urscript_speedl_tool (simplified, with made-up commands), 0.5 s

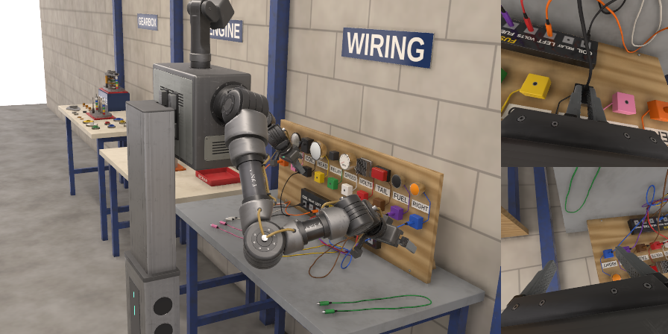R 426 632 1485, 60 57 57, -69 0 73, 110. L 229 655 2288, 56 77 30, -48 0 88, 12. Base. Camera 865, 1 27 96, 100 -3 0

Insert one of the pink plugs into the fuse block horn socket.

right: speedl(in_tool([0.000, 0.000, -0.001, 0.00, 0.00, 0.00]), a=5)
right: rq_move(0)
left: speedl(in_tool([0.000, -0.003, 0.000, 0.00, 0.00, 0.00]), a=5)
left: rq_move(186)
set_base([-0.001, 0.000, 0.001])
